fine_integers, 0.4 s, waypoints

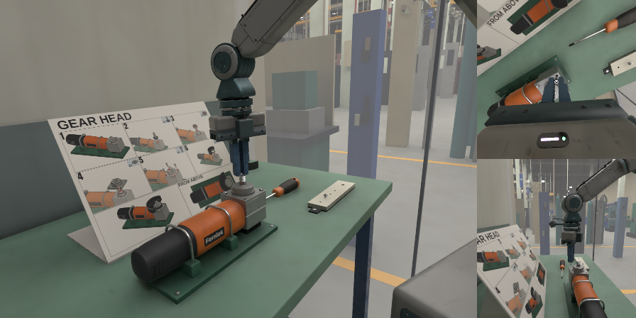R 520 229 129, 0 -1 -100, -8 -100 1, 7. Base. Camera -12 522 313, 85 -46 -25, -49 -87 -6
51970,22854,12906,31298,-1304,-55,728,0,0,0

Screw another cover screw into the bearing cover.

51938,22777,11971,31295,-1304,-59,42,-6,0,3
